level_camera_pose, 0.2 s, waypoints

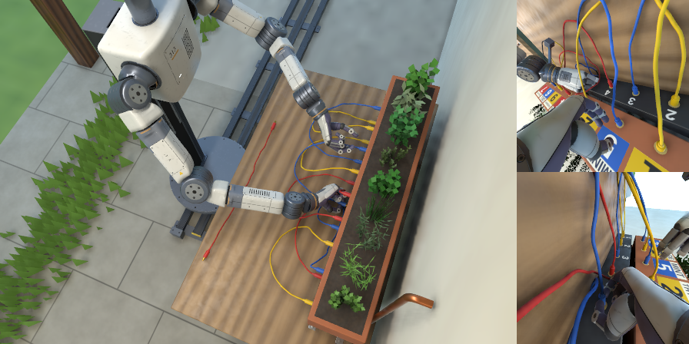R 163 1389 512, 77 55 -31, 37 0 93, 2, tips 22 35 106, 18 59 108, 6 45 63, -10 43 56, -22 42 51. L 194 1251 694, 95 16 -28, 32 -55 77, 27, tips 15 -26 124, 24 -68 125, 6 -68 125, -10 -40 66, -21 -39 59. Base. Camera 1422, -9 90 42, 99 10 0
R541847378577555469537500593002t500500500i500500500m500500500r500500500l500500500 L549813423595516472532445577027t500500500i500500500m500500500r500500500l500500500 B500500500

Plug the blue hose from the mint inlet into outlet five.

R543846376579551467538500592001t499526480i507472479 Li500499500l500500499
